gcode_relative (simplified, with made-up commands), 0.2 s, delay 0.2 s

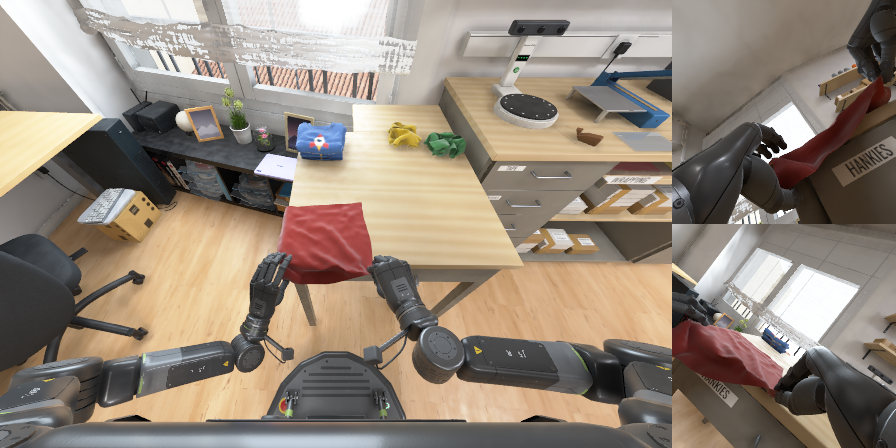R 352 -90 815, 61 20 -77, 73 23 64, 0, tips 13 41 125, 20 49 125, 4 49 125, -13 47 122, -28 48 109. L 385 132 763, 92 -34 -18, -17 6 -98, 61, tips 15 -10 124, 21 -86 125, 4 -88 125, -13 -85 122, -28 -87 109. Base. Head 0 49. Camera 105 0 1332, 60 0 -80, 0 -100 0

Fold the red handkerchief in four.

T2 G91 G1 X-4.7 Y-0.2 Z2.2 A0.0 B0.0 C0.0 S51.0
T2 M100 (thumb) 0.1 -3.1 0.1
T2 M100 (index) 0.0 2.1 0.1
T2 M100 (middle) 0.0 2.5 0.0
T2 M100 (ring) 0.0 1.6 0.0
T2 M100 (little) 0.1 2.7 0.0
